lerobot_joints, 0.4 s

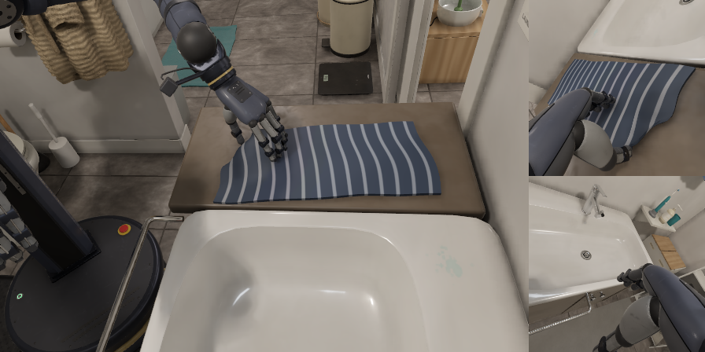R joints 110 2 -94 81 -106 83 -99, 553 101 1092, 0 0 -100, 100 0 0, 96, tips 15 -12 123, 21 106 124, 4 106 125, -13 107 122, -28 104 102. L joints -30 76 19 111 52 -53 38, 446 490 859, 0 0 -100, -97 -24 0, 77, tips 14 -19 125, 22 -110 123, 4 -111 125, -13 -111 120, -28 -103 103. Torso joints 664. Camera 980 195 1434, -58 34 -74, 61 78 -12
{"right_j1.pos": 110.0, "right_j2.pos": 1.6, "right_j3.pos": -93.9, "right_j4.pos": 81.5, "right_j5.pos": -106.0, "right_j6.pos": 83.4, "right_j7.pos": -98.5, "right_grip.pos": 100, "right_thumb_x.pos": 14.9, "right_thumb_y.pos": -12.0, "right_thumb_z.pos": 123.1, "right_index_x.pos": 21.1, "right_index_y.pos": 105.6, "right_index_z.pos": 124.2, "right_middle_x.pos": 3.9, "right_middle_y.pos": 106.3, "right_middle_z.pos": 125.3, "right_ring_x.pos": -12.6, "right_ring_y.pos": 106.7, "right_ring_z.pos": 121.6, "right_little_x.pos": -28.2, "right_little_y.pos": 104.3, "right_little_z.pos": 102.2, "left_j1.pos": -30.5, "left_j2.pos": 75.8, "left_j3.pos": 19.2, "left_j4.pos": 111.0, "left_j5.pos": 52.4, "left_j6.pos": -52.5, "left_j7.pos": 38.1, "left_grip.pos": 80, "left_thumb_x.pos": 14.3, "left_thumb_y.pos": -18.6, "left_thumb_z.pos": 124.5, "left_index_x.pos": 21.9, "left_index_y.pos": -110.0, "left_index_z.pos": 122.5, "left_middle_x.pos": 4.3, "left_middle_y.pos": -110.8, "left_middle_z.pos": 125.1, "left_ring_x.pos": -12.8, "left_ring_y.pos": -111.1, "left_ring_z.pos": 120.0, "left_little_x.pos": -28.0, "left_little_y.pos": -103.3, "left_little_z.pos": 102.8, "t1.pos": 664.1}

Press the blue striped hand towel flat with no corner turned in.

{"right_j1.pos": 110.1, "right_j2.pos": 1.6, "right_j3.pos": -93.9, "right_j4.pos": 81.5, "right_j5.pos": -106.0, "right_j6.pos": 83.4, "right_j7.pos": -98.5, "right_grip.pos": 100, "right_thumb_x.pos": 14.9, "right_thumb_y.pos": -12.0, "right_thumb_z.pos": 123.1, "right_index_x.pos": 21.1, "right_index_y.pos": 105.6, "right_index_z.pos": 124.3, "right_middle_x.pos": 3.9, "right_middle_y.pos": 106.3, "right_middle_z.pos": 125.3, "right_ring_x.pos": -12.6, "right_ring_y.pos": 106.7, "right_ring_z.pos": 121.6, "right_little_x.pos": -28.2, "right_little_y.pos": 104.3, "right_little_z.pos": 102.2, "left_j1.pos": -35.7, "left_j2.pos": 73.6, "left_j3.pos": 30.3, "left_j4.pos": 108.7, "left_j5.pos": 67.5, "left_j6.pos": -50.8, "left_j7.pos": 13.1, "left_grip.pos": 59, "left_thumb_x.pos": 15.0, "left_thumb_y.pos": -15.8, "left_thumb_z.pos": 124.7, "left_index_x.pos": 21.0, "left_index_y.pos": -83.8, "left_index_z.pos": 125.4, "left_middle_x.pos": 4.3, "left_middle_y.pos": -86.0, "left_middle_z.pos": 125.1, "left_ring_x.pos": -12.8, "left_ring_y.pos": -87.1, "left_ring_z.pos": 121.7, "left_little_x.pos": -27.5, "left_little_y.pos": -83.9, "left_little_z.pos": 109.3, "t1.pos": 664.0}
